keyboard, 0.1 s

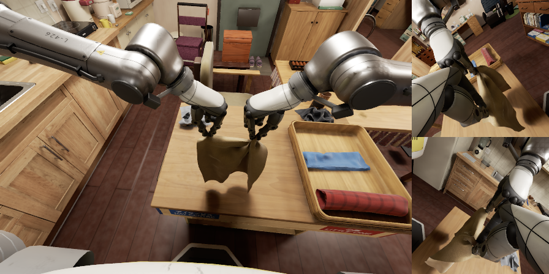R 133 348 290, 0 100 0, -99 0 13, 0, tips 17 42 135, 18 56 136, 7 48 68, -11 47 60. L 8 347 301, -1 100 0, -100 -1 0, 0, tips 17 -41 134, 18 -56 135, 7 -48 68, -11 -47 60. Base. Camera 638, 0 77 63, 100 0 0

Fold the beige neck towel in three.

R> d2 f5 s2 L> d2 f6 s1
